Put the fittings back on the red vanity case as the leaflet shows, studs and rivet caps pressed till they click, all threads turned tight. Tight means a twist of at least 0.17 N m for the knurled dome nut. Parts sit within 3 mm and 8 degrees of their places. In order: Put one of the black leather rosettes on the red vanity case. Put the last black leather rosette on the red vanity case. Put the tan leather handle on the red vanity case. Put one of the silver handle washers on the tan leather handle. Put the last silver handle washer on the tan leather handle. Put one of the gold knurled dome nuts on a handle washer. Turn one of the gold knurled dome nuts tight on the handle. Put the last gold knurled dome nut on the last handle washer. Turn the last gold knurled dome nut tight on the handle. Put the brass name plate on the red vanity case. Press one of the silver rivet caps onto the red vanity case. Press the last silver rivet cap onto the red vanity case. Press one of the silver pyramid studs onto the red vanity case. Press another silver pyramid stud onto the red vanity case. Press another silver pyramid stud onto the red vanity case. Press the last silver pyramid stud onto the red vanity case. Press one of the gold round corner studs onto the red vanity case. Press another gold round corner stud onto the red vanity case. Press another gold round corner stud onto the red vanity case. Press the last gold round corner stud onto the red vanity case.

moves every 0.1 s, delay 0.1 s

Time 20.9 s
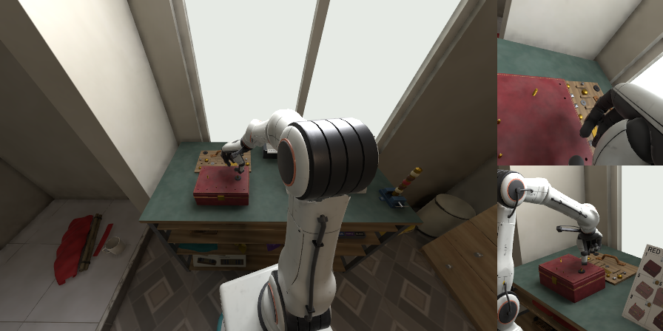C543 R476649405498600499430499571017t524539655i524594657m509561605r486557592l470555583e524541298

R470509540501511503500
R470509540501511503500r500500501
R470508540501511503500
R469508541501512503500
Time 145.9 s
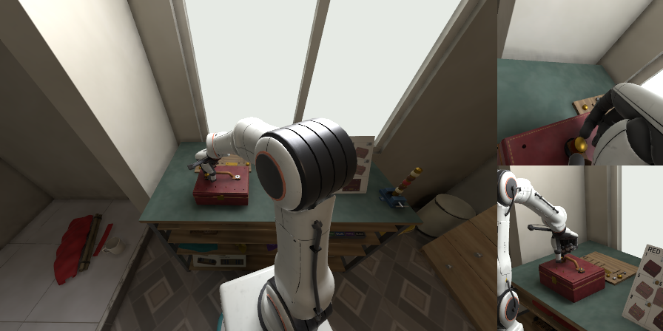C543 R449653391500600500438500578014t525541655i524591657m509562605r486557594l470556585e519539289

hold
R499499501t500501500
R498499502
R499500501
hold
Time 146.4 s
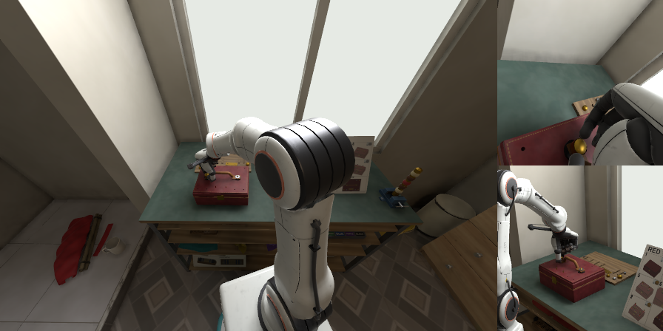C543 R449652392500600500438500579013t525542655i524591657m509562605r486557594l470556585e519539290

Rt499500500i501497500
Ri501494500
hold
Ri500494500
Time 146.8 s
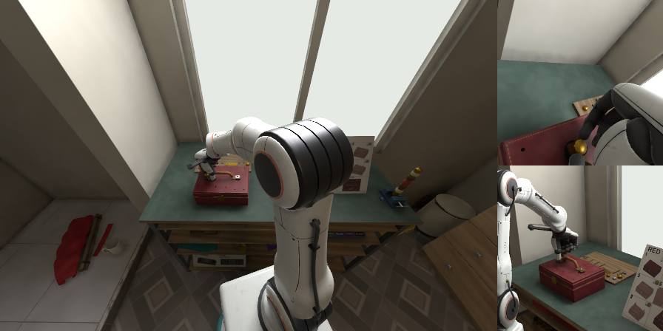C543 R449653392500600500438500579011t524541655i525587657m509562605r486557594l470556585e518539290

Ri500494500
Ri500499499
Rt501509497i501493496m500500498r500500498l501500498
Rt502518493i503485491m500499495r500500496l501500496
Rt503523490i505479488r500500496
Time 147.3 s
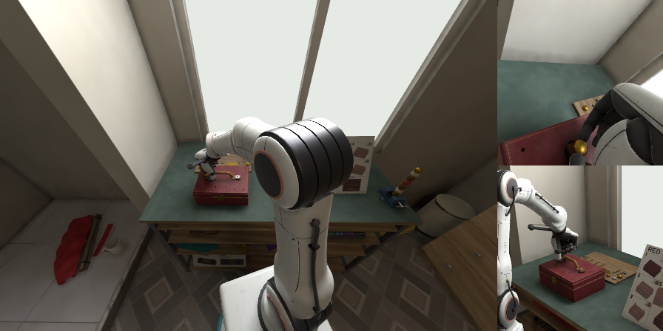C543 R449653392500600500438500579008t524544654i525583656m509562603r486557592l470556583e518539290

Rm500500495r500500496l501501496
Rt502523490i504479488m500500495r500500496l501501496
Rr500500496
Rm500500496r500501496l500501497
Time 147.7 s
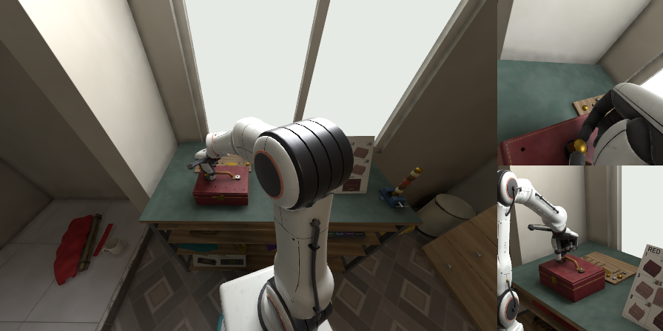C543 R449653392500600500439500579006t524545654i530583656m509562597r486557586l470557578e518539290

Ri500479488m500500496r500501496l500501497
hold
R500499499500500500500t505522490m500500496r499501497l500501497
R501499499500506500500
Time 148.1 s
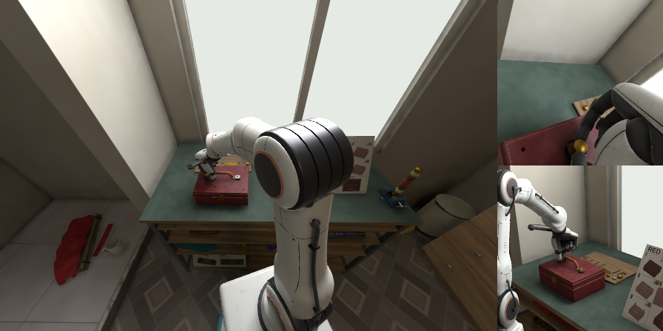C543 R449653392500600500439500579005t522545654i528582656m509562592r486558582l470558575e518539290

R501499499500512500500t505518492i501483491m500501497r499501497l500501497
R501499499500515500500t505514495i500487494m500501497r500501497l500501497
R501499499500515500500t506513495m500502497r500502498
R501499499501515499500t506516494i502485493r500502499l500501499
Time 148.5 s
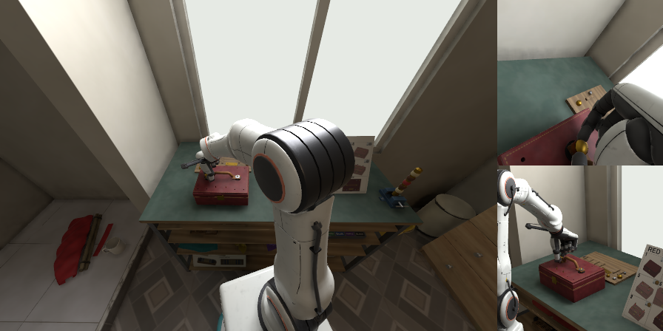C543 R449653391499600500456500590006t522545654i526583656m510563588r486559579l469560571e518539288

R502499499501516499500t506518492i503483491m500501500r499503500l500500501
R502499499500517500500t507520491i504481490
R501499499500517500500t507522489i504479488
R501499499500517499500t507522490m500500501
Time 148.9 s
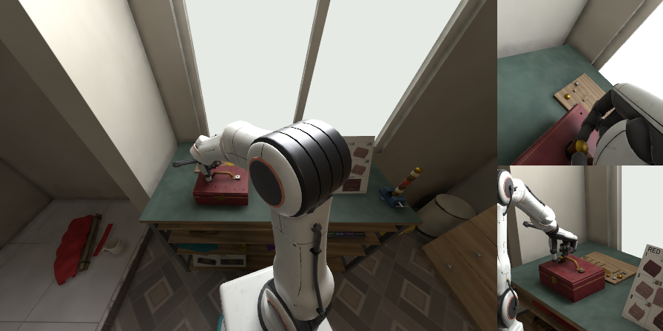C543 R449653391499600500479500598006t522545654i530582657m509564588r485562579l468560572e516539288

R500499499500517499500
R500499499500517499500t508522490
R501499499500517499500
R501499499500517499500
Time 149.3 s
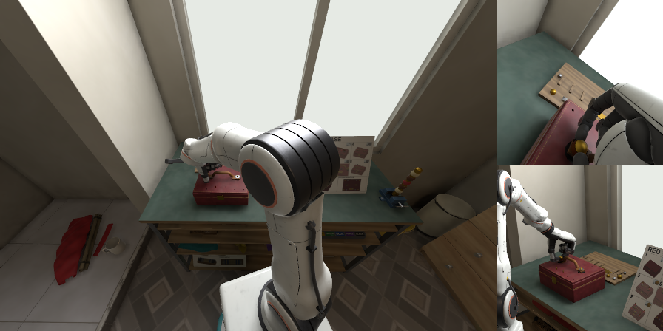C543 R449653391499600501504499600006t519546654i530582657m509564589r485562579l468560572e513540289

R500499499500517499500t512522490
R500499499499514500500
R500499499499510500500
R500499500499507499500
